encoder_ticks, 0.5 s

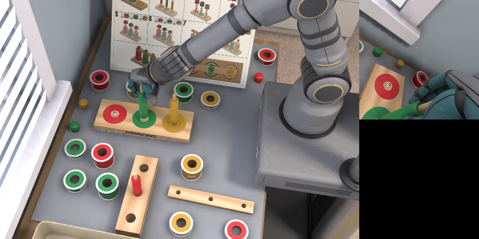R joints -7 15 4 120 -58 29 87, 493 25 907, -2 -1 -100, 88 -47 -1, 15, tips 14 25 104, 20 52 104, 6 52 105. Torso joints 526. Base. Camera 296 720 1848, 8 -56 -83, -99 -16 2
1967,2218,2095,3412,1392,2373,3034,15,14,25,104,20,52,104,6,52,105,526,0,0,2048

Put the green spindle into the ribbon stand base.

1957,2239,2085,3412,1365,2364,3066,0,15,37,101,19,46,102,5,46,102,526,0,0,2048
